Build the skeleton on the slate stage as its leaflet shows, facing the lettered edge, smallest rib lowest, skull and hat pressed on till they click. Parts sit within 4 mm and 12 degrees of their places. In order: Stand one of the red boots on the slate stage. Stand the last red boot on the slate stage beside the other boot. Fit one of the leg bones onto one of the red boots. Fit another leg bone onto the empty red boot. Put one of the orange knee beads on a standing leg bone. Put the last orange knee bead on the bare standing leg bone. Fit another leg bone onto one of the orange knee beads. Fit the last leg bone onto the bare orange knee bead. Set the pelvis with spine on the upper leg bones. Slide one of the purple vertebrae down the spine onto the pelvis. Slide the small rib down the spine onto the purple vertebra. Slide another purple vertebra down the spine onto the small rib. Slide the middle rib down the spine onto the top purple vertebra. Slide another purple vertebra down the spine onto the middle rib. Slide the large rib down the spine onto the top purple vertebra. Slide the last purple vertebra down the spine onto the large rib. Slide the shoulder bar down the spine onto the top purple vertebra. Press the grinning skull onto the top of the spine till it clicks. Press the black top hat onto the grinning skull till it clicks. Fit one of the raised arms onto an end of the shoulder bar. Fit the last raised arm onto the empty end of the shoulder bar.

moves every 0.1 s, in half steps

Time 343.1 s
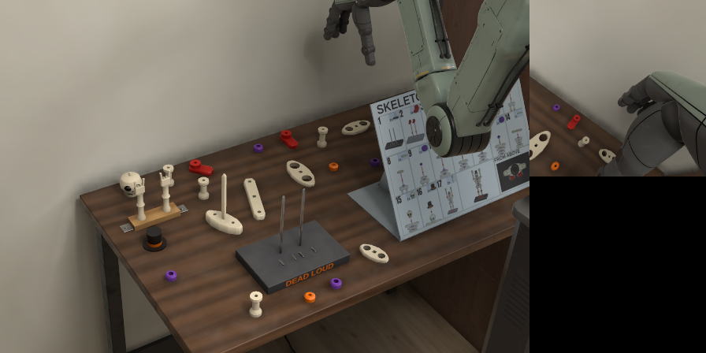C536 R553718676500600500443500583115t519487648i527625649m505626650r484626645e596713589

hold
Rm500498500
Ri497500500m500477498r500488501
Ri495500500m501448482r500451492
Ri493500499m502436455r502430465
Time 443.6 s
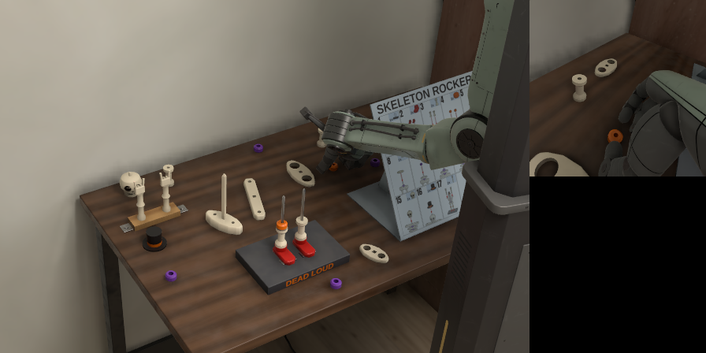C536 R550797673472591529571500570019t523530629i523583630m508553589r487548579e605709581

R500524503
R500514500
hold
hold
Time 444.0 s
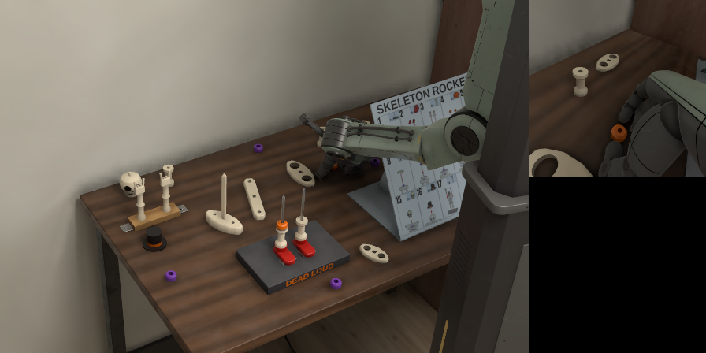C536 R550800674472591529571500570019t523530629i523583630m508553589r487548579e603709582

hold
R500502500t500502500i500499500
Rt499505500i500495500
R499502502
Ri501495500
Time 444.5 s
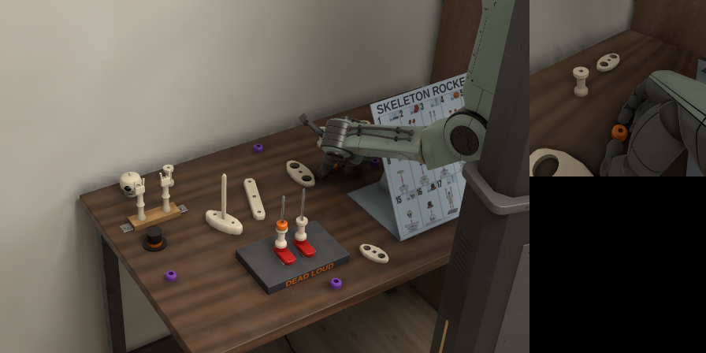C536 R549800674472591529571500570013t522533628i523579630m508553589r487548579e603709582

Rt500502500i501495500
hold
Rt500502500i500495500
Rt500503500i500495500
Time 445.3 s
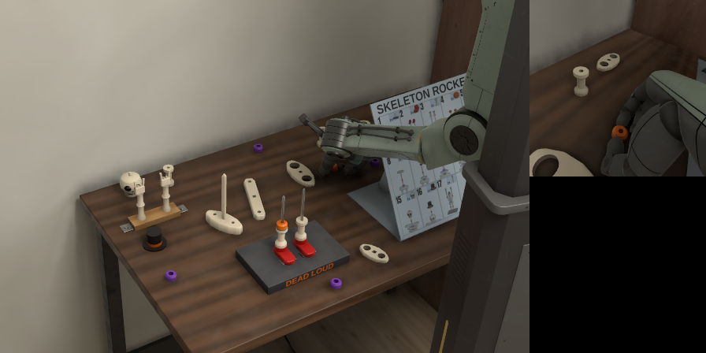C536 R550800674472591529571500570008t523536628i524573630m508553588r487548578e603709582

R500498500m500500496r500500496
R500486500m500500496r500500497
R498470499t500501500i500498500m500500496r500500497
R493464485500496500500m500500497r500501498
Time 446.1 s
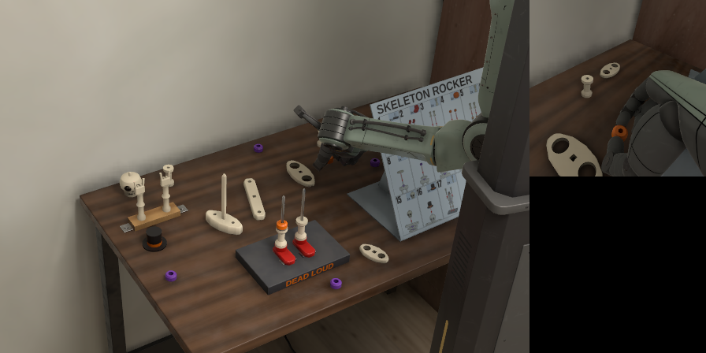C536 R544787663471592528567498575008t523536629i524573630m508553581r487549572e611709576

R467438426501484498500m500500498r500501499
R468438425500484500500t500503498i500496498m500501497r500501498
R469438423500484500500i500496498m500501497r500501497
R472442420498482499500m500501497
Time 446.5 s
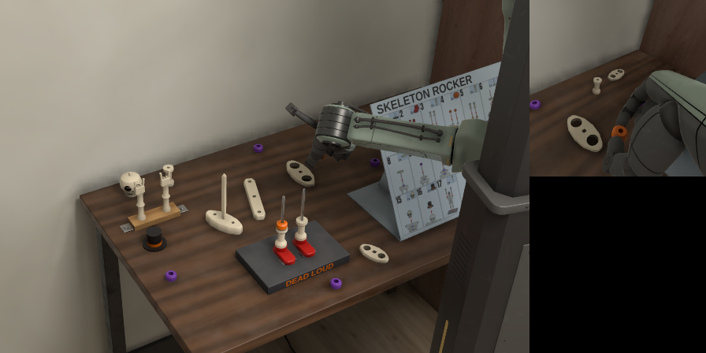C536 R538772646469591526558496582007t523537628i524573631m508554578r487550570e620708575

R473444418497482500500t500503499r500501498
R477446416498482503500
R479450413497482500500
R480456409497482500500
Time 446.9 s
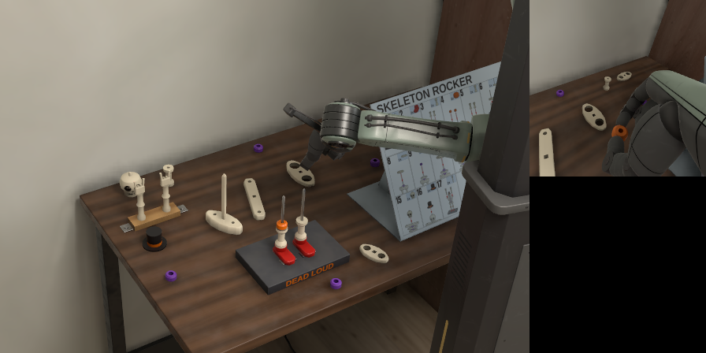C536 R533760627466592522546496588007t523537628i524573631m508554576r487551568e627707578

R479464406496482502500
R482474405494482501500
R486482411494484501500
R489490423496488502500
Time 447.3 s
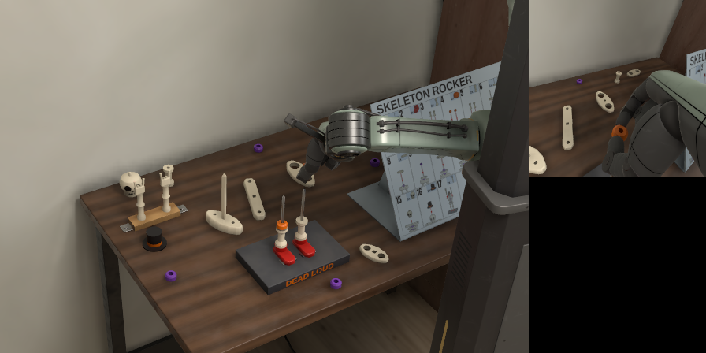C536 R529754607463591516535498594007t523537628i524573631m508554576r487551568e627707585

R494500441496490502500
R496510465496492499500
R496518485
Rt500502499
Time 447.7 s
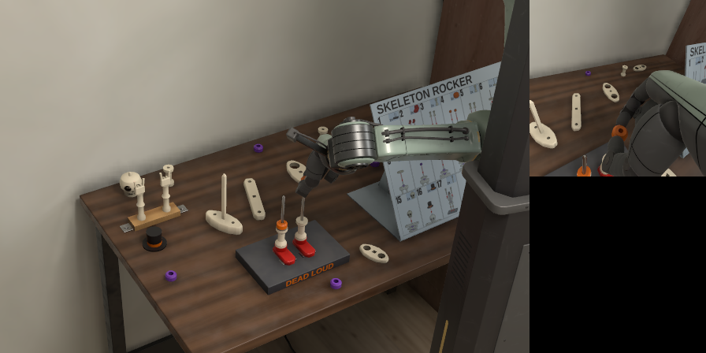C536 R528755598462592513531499595007t523537628i524573631m508554576r487551568e626707587

R498504499t499500500i501497499m500500501r500500501
Rm500499503r500499502
Rm500499504r500499503
Rt500501499i500498499m500499504r500499503
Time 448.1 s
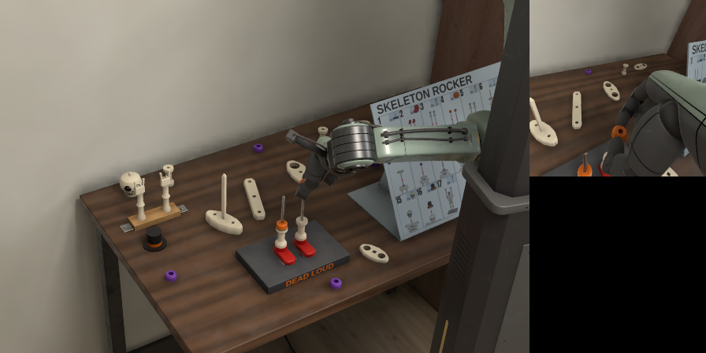C536 R528756598462592512530500595008t522536629i524573631m508553579r487551570e626707587

R500502500
R500504500502500501500
R499506502503500500500
R499506502
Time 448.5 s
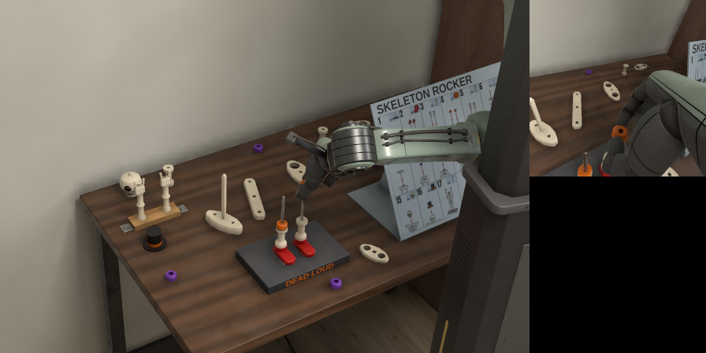C536 R528757598462592513530499595008t522536628i524573631m508553581r487550572e625707587

R499506502
R500506500
R500508500
R500508500
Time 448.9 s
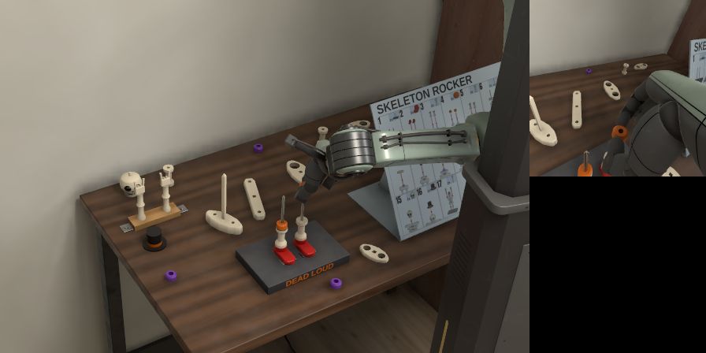C536 R527758598462592513530499595008t522536628i524573631m508553581r487550572e625707587

R500508500
R500508500
R500508500
R500508500
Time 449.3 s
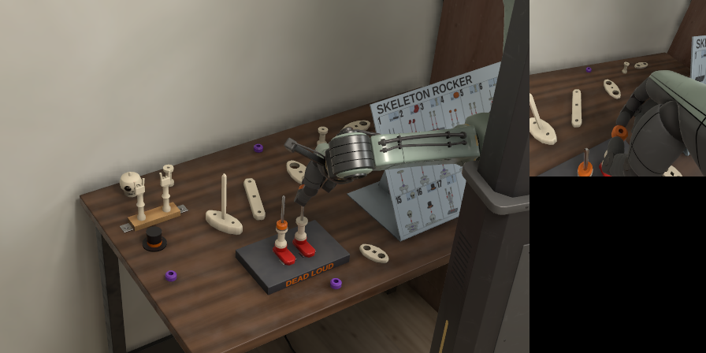C536 R527760598462592513530499595008t522536628i524573631m508553581r487550572e625707587

hold
hold
hold
R501522498
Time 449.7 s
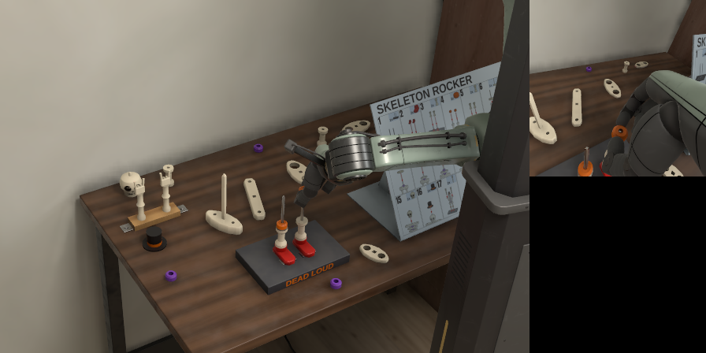C536 R527761598462592513530499595008t522536628i524573631m508553581r487550572e625707587

R501548498
R502560501
R502562501
R501550498t501502499i501496498
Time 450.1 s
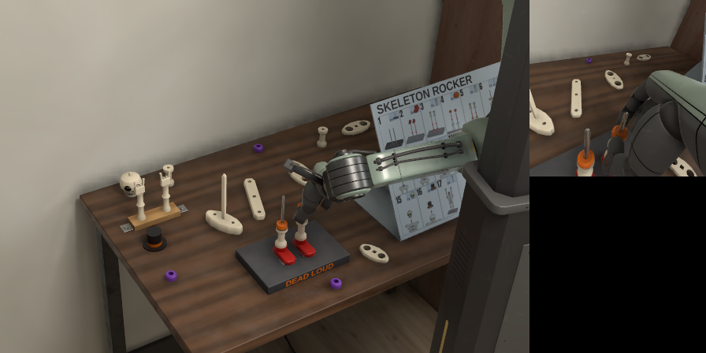C536 R527771598462592513530499595008t522536628i524573631m508553581r487550572e624708586

R501534498m500500499r500500499
R502516501t500503499m500501498r500500498
R502504501t499501500i500497499
Ri500498499r499500500
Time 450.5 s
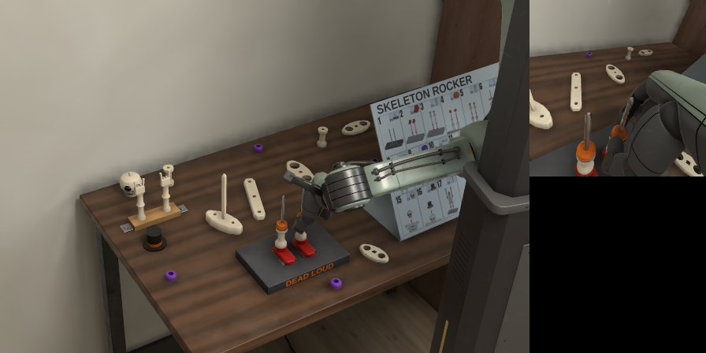C536 R527778598462592513530499595008t523536629i524573630m508554580r487550570e623708586

Rm500499501r500500502
Rt500501499r500500501
R500502500i500499500m500500501
Rt500499500i500501500m500501499r500500499
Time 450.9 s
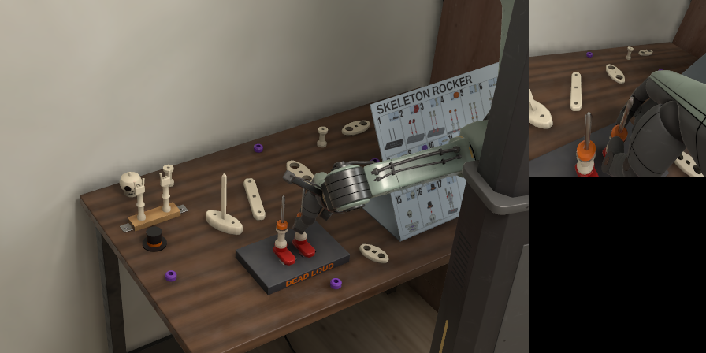C536 R527778598462592513530499595008t523536629i524573631m508553581r486550571e623708586

Rr500500499
Rt500498500
Ri500501500
R503498500t500496501i500503500
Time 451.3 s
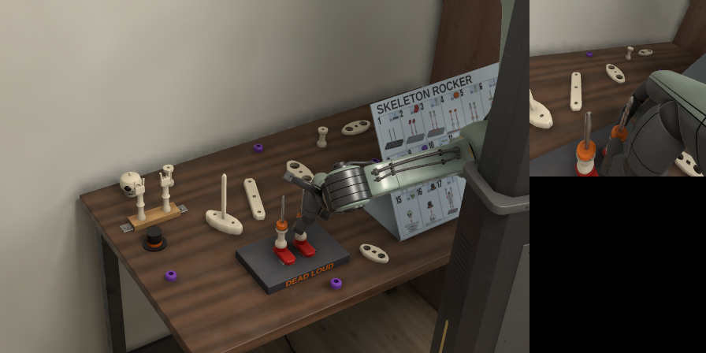C536 R527778598462592513530499595010t523534629i524574631m508554579r487550571e623708586

R514488495t500494501i499508500m500499503r500499502
R526474492t500494500i499509500m500499506r500499505
R535462493500504500500t500497499i499506500m500500507r500499506
R540454497500508500500t500500499m500500506r500499506
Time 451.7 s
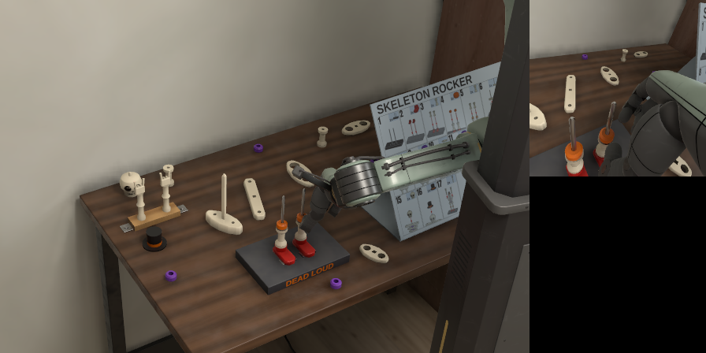C536 R532772597462591514531499595021t522528629i523583631m508553585r487549575e627707589

R537450510500510497500m500500504
R529450528498514496500r500500503
R520450551497518498500
R509452569497520498500m500500501
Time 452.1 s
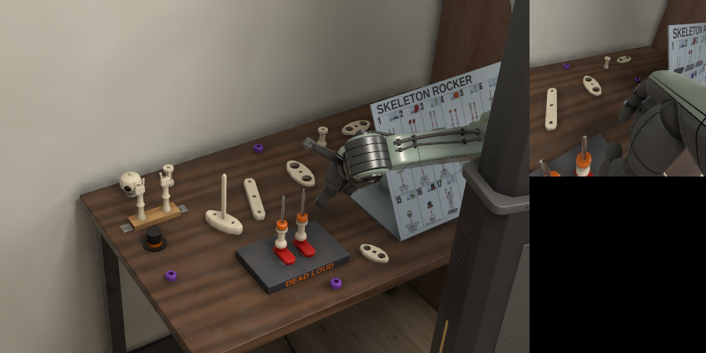C536 R539761603465592516541500591020t522529628i523584631m508553589r487548580e633705588

R501460577498522496500
R491468577500524497500
R485472578500524497500
R483478584500524497500
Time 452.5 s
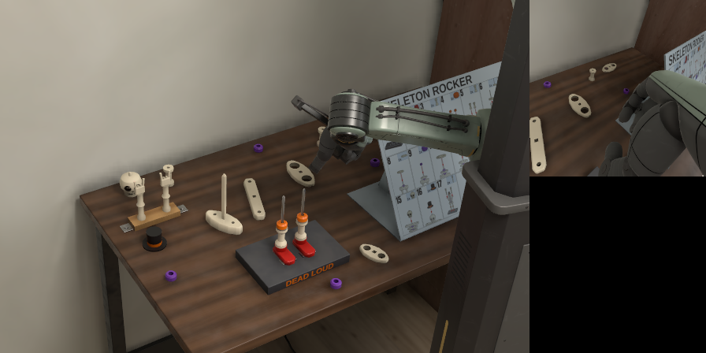C536 R539754618469593518554502584020t522529628i523584631m508553590r487549580e628707580

R481482590500526497500
R481488597500530497500
R482496603501532498500
R488506605502532497500
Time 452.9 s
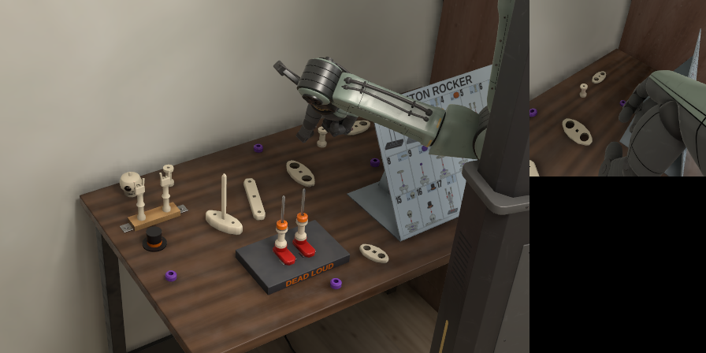C536 R535751641476594522572502569020t522529628i523584631m508553590r487549580e611709579

R495516605502530497500
R504526604501530498500
R508534602501530498500
R511542597502528497500
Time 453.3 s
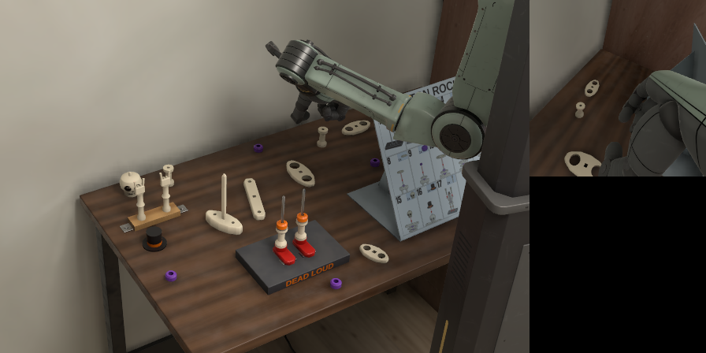C536 R536757664483595526586501551020t522529628i523584631m508553590r487549580e595709586

R513548594502526497500
R517556589501524498500
R519562583501522498500
R518566570501520498500
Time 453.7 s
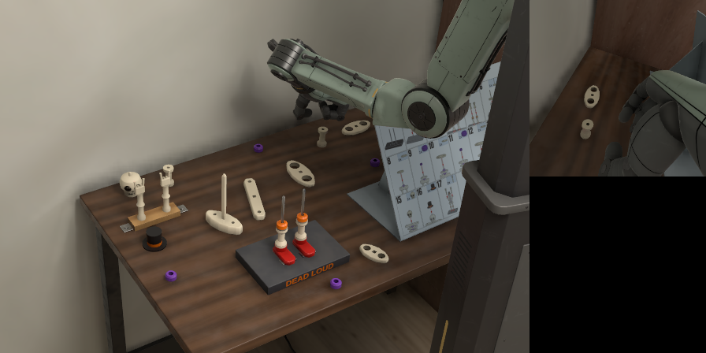C536 R540769684490595529594500534020t522529628i523584631m508553590r487549580e584705598

R515564558500516500500
R512554541502512501500
R508542526
R503524512500502500500
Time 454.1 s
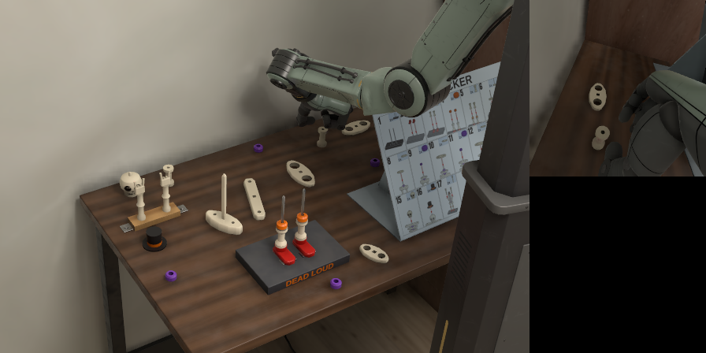C536 R543781693492595530597500526020t522529628i523584631m508553590r487549580e577702607

R502506504500502500500
hold
hold
R502510511
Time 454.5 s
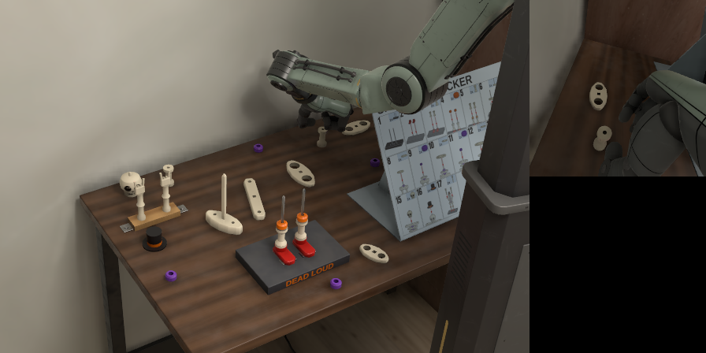C536 R543782694493595530597500525020t522529628i523584631m508553590r487549580e577701608

R506522522
R508530523
R506534519
R505532511
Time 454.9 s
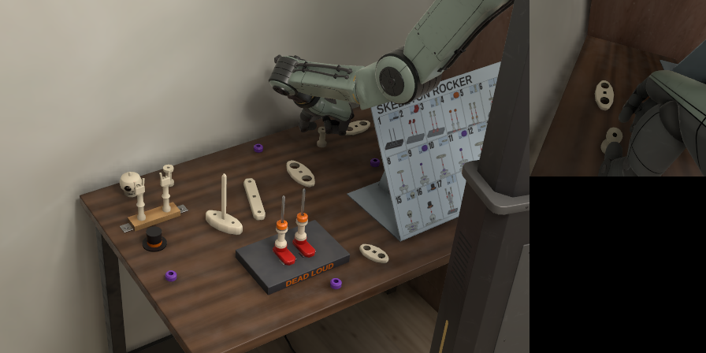C536 R544789699493595530597500525020t522529628i523584631m508553590r487549580e573698614

R502524504
R500512500
hold
hold
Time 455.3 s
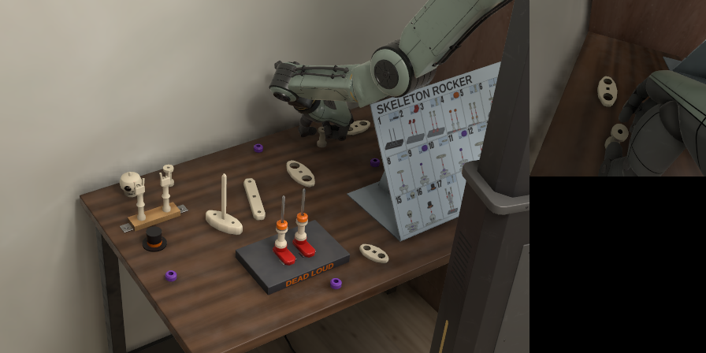C536 R544792699493595530597500525020t522529628i523584631m508553590r487549580e571697616

R500502500t500502500i500498500
R500504500t500505500i501495500
hold
R500502500i501495500
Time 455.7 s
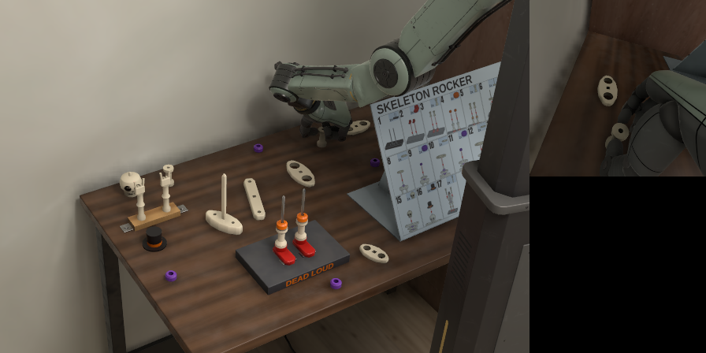C536 R544792699492595530597500525015t522533628i523580631m508553590r487549580e571697616

Ri500495500
Rt500501500i500495500
Rt500502500i501495500
Ri500499500
